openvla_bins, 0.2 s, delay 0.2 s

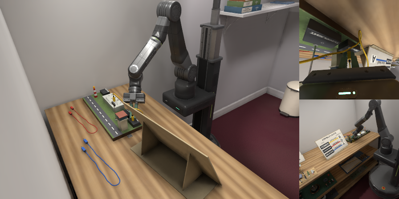R -86 87 1068, -5 97 -22, 99 2 -12, 11. Base. Camera 690, -4 -85 -52

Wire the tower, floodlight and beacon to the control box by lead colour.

128 128 128 128 128 128 60 128 128 128
